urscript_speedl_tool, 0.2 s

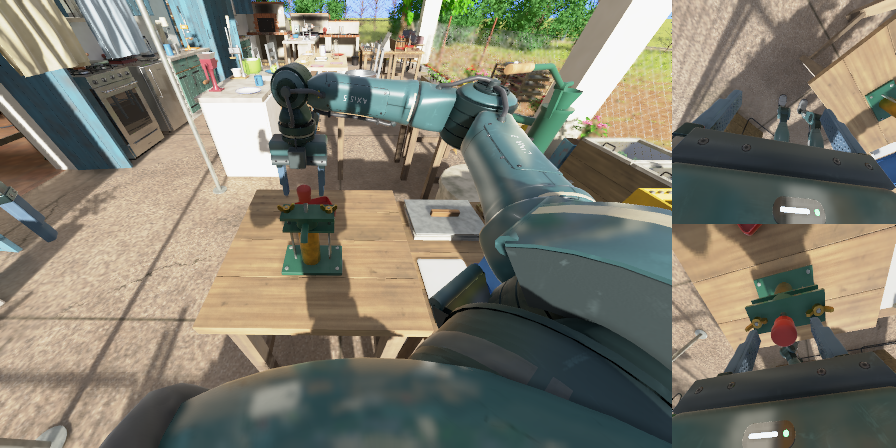R -75 300 434, -1 100 -1, 100 1 -1, 70. L -485 240 201, 0 100 0, 82 0 58, 110. Base. Head -35 43. Camera 570, 0 69 73, 100 0 0

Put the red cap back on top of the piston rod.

speedl(in_tool([-0.033, 0.005, -0.165, -0.01, 0.00, 0.00]), a=5) # right
rq_move(92) # right
speedl(in_tool([0.000, 0.000, 0.000, 0.00, 0.00, 0.00]), a=5) # left
rq_move(0) # left
set_base([0.000, 0.000, 0.00])
set_head([0.00, 0.00])
